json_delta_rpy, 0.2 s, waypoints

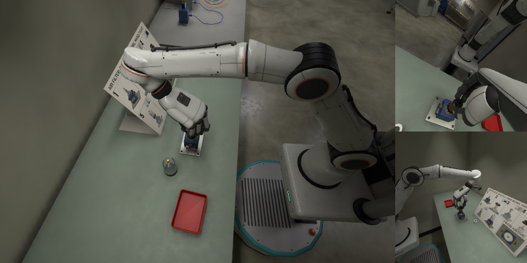R 578 -88 132, -1 1 -100, -97 26 1, 21, tips 22 45 177, 34 87 178, 9 88 178, -14 58 93, -30 55 84. Base. Camera 543 301 722, 2 -53 -85, -100 -5 1

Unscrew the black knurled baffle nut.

{"arm": {"position": {"x": 0.3, "y": -0.6, "z": -0.7}, "rotation": {"roll": 0.0, "pitch": 0.1, "yaw": 10.0}, "grip": 0.04, "thumb": {"thumb_x": 0.0, "thumb_y": 2.0, "thumb_z": -1.0}, "index": {"index_x": -1.0, "index_y": -1.0, "index_z": -1.0}, "middle": {"middle_x": 0.0, "middle_y": -2.0, "middle_z": -1.0}, "ring": {"ring_x": -0.1, "ring_y": 0.1, "ring_z": 0.2}, "little": {"little_x": 0.5, "little_y": 0.0, "little_z": -0.1}}, "base": {"forward": -0.2, "left": 0.0, "turn_left": 0.0}}
